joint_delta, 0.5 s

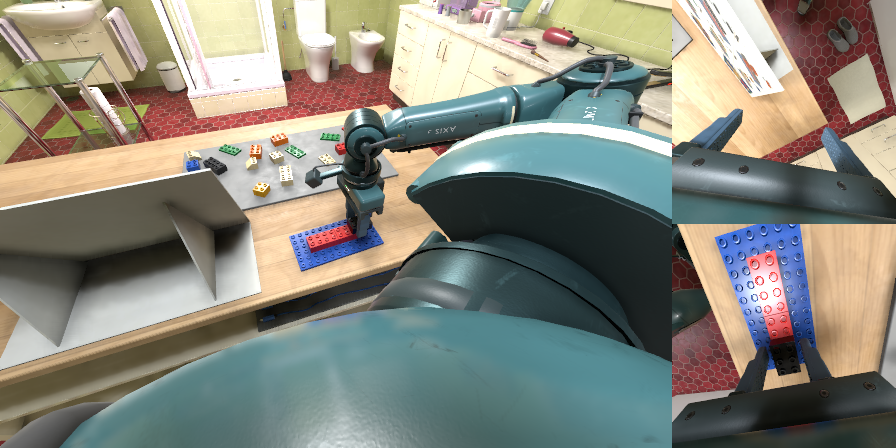R joints 83 92 -97 133 -100 80 -22, 292 -357 44, 0 0 -100, 90 -44 0, 45. L joints 113 16 -98 31 -77 108 -150, 611 238 318, 0 0 -100, -25 97 0, 110. Torso joints 398. Base. Head -48 49. Camera 81 -58 462, 44 -48 -76, -74 -67 0

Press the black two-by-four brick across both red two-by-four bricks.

R537469558430582549499503 L500500500499500500500500 B500500500
